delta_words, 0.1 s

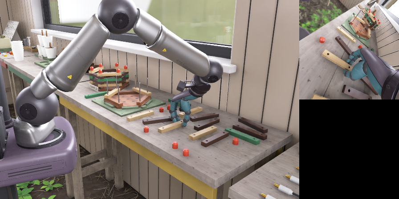R 111 405 942, 0 100 0, -62 0 79, 27, tips 15 27 124, 23 69 126, 5 69 126, -10 40 66, -22 39 60. Base. Camera 422, 0 32 95, 100 1 0

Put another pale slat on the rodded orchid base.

R right 0 close 24t501510499i500494499m499495499r500501500l500500500 B500500500
